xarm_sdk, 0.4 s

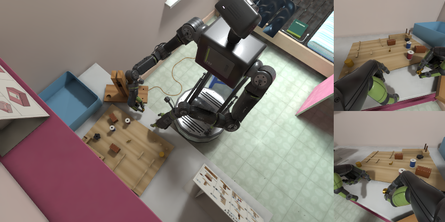R 487 -217 46, -6 67 -74, 99 10 1, 0, tips 15 39 124, 17 52 126, 6 44 64, -10 42 57, -22 41 52. L 477 -111 39, 7 -56 -83, -99 -13 0, 43, tips 15 -7 124, 15 -86 125, 7 -43 74, -10 -40 66, -21 -39 59. Base. Camera 742 209 1261, -27 -24 -93, -67 74 1
right.set_servo_cartesian([486.7, -217.1, 46.1, 179.2, -42.6, 96.5])
right.set_gripper_position(0)
right.move_thumb(14.6, 38.9, 124.2)
right.move_index(16.5, 52.2, 125.7)
right.move_middle(6.3, 44.2, 64.4)
right.move_ring(-10.4, 42.4, 57.2)
right.move_little(-21.8, 40.7, 52.2)
left.set_servo_cartesian([477.4, -110.5, 39.3, -179.8, -34.4, -82.8])
left.set_gripper_position(376)
left.move_thumb(15.1, -7.2, 124.4)
left.move_index(15.2, -86.2, 125.4)
left.move_middle(6.7, -43.1, 73.8)
left.move_ring(-10.3, -40.2, 66.1)
left.move_little(-21.2, -39.3, 59.3)
base.move(0.0, 0.0, 0.0)

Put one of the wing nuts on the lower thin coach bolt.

right.set_servo_cartesian([490.3, -219.4, 49.9, 180.6, -45.4, 96.0])
right.move_thumb(15.8, 46.8, 121.6)
right.move_index(17.8, 44.2, 122.9)
right.move_middle(6.3, 44.4, 65.0)
right.move_ring(-10.1, 41.8, 57.3)
right.move_little(-21.3, 40.6, 52.7)
left.set_servo_cartesian([476.2, -106.8, 39.9, -180.2, -34.8, -82.6])
left.set_gripper_position(375)
left.move_thumb(15.0, -7.2, 124.4)
left.move_index(15.4, -86.0, 125.3)
left.move_middle(6.6, -43.1, 73.6)
left.move_ring(-10.3, -40.2, 66.2)
left.move_little(-21.6, -39.4, 58.5)
base.move(0.1, 0.5, 0.1)
